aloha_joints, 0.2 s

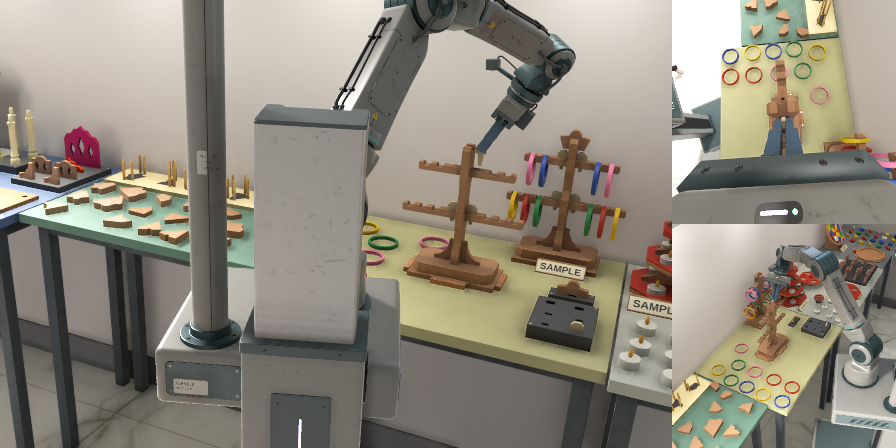R joints 30 34 -23 82 38 86 49, 502 -296 305, 17 47 -87, 94 -33 0, 4. Torso joints 513. Base. Camera -1018 -86 692, 93 6 -36, 8 -100 4
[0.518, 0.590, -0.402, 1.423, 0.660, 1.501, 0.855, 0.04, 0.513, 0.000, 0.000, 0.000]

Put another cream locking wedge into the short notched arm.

[0.511, 0.588, -0.400, 1.438, 0.662, 1.488, 0.854, 0.00, 0.513, 0.000, 0.000, 0.000]
